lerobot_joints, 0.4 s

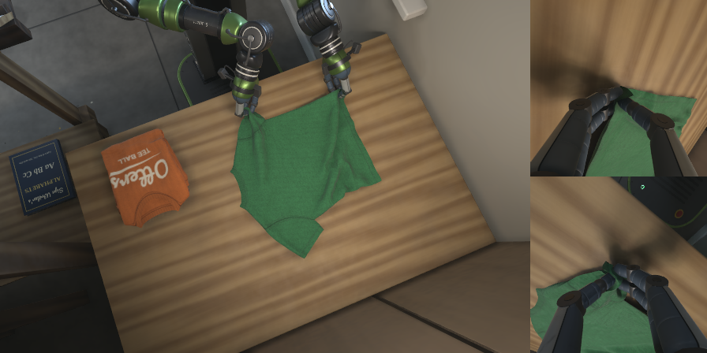R joints -44 -10 105 -49 -96 -84, 379 -74 28, 15 -7 -99, -57 81 -14, 0, tips 0 -10 144, 12 2 147, -12 4 146. L joints -14 -23 110 -41 -32 -134, 456 190 35, 39 8 -92, 91 12 40, 0, tips 0 6 146, 12 -3 148, -12 -4 147. Torso joints 684. Base. Camera 754 -197 973, -18 8 -98, 44 90 0
{"right_j1.pos": -44.3, "right_j2.pos": -10.3, "right_j3.pos": 104.6, "right_j4.pos": -48.5, "right_j5.pos": -96.0, "right_j6.pos": -84.1, "right_grip.pos": 0, "right_thumb_x.pos": 0.0, "right_thumb_y.pos": -10.4, "right_thumb_z.pos": 144.4, "right_index_x.pos": 11.5, "right_index_y.pos": 2.0, "right_index_z.pos": 146.7, "right_middle_x.pos": -11.5, "right_middle_y.pos": 3.6, "right_middle_z.pos": 145.8, "left_j1.pos": -14.5, "left_j2.pos": -22.8, "left_j3.pos": 110.0, "left_j4.pos": -41.5, "left_j5.pos": -32.3, "left_j6.pos": -134.4, "left_grip.pos": 0, "left_thumb_x.pos": 0.0, "left_thumb_y.pos": 6.3, "left_thumb_z.pos": 145.6, "left_index_x.pos": 11.5, "left_index_y.pos": -3.2, "left_index_z.pos": 147.6, "left_middle_x.pos": -11.5, "left_middle_y.pos": -4.3, "left_middle_z.pos": 147.4, "t1.pos": 684.3, "forward.pos": 0.0, "left.pos": 0.0, "turn_left.pos": 0.0}

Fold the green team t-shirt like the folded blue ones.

{"right_j1.pos": -38.6, "right_j2.pos": -6.3, "right_j3.pos": 102.0, "right_j4.pos": -40.8, "right_j5.pos": -103.3, "right_j6.pos": -83.3, "right_grip.pos": 0, "right_thumb_x.pos": 0.0, "right_thumb_y.pos": 11.9, "right_thumb_z.pos": 132.5, "right_index_x.pos": 11.5, "right_index_y.pos": -16.5, "right_index_z.pos": 136.5, "right_middle_x.pos": -11.5, "right_middle_y.pos": -12.3, "right_middle_z.pos": 137.8, "left_j1.pos": -14.5, "left_j2.pos": -22.8, "left_j3.pos": 110.0, "left_j4.pos": -41.5, "left_j5.pos": -32.3, "left_j6.pos": -134.4, "left_grip.pos": 0, "left_thumb_x.pos": 0.0, "left_thumb_y.pos": -18.2, "left_thumb_z.pos": 131.4, "left_index_x.pos": 11.5, "left_index_y.pos": 17.8, "left_index_z.pos": 136.3, "left_middle_x.pos": -11.5, "left_middle_y.pos": 15.5, "left_middle_z.pos": 136.7, "t1.pos": 684.3, "forward.pos": 0.0, "left.pos": 0.0, "turn_left.pos": 0.0}
